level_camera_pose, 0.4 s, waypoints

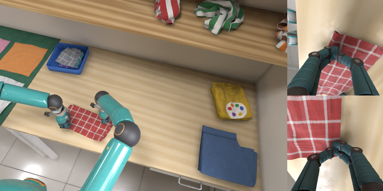R -147 1046 491, 0 100 1, 33 0 95, 0, tips 0 1 142, 12 1 144, -12 0 144. L -361 1047 458, 0 100 -1, 4 1 100, 0, tips 0 0 142, 12 1 144, -12 1 144. Base. Camera 1842, 5 84 53, 100 -6 0
R463762373500600501533500595000t500500500i500500500m500500500 L410762365500600499504501600000t500500500i500500500m500500500 B500500500

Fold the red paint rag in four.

R463760373t500518488i500485492m500483491 L410759365500600500504500600000t500495497i500503498m500504498
